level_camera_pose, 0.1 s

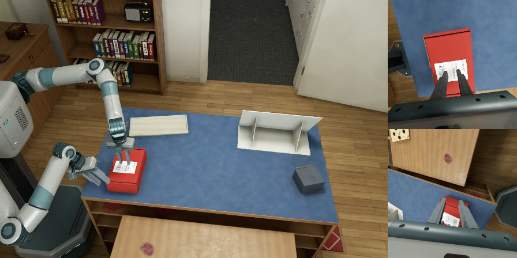R -411 1225 853, 40 91 8, -92 40 6, 40. L -350 1308 1037, -1 100 0, 100 1 -9, 28. Base. Camera 1429, 0 72 70, 100 -1 0
R397806463540591508408540506040 L412827509499600500600501491028 B500500500

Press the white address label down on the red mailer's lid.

R399804458534594497406534508040 L412835508499600500600501491028
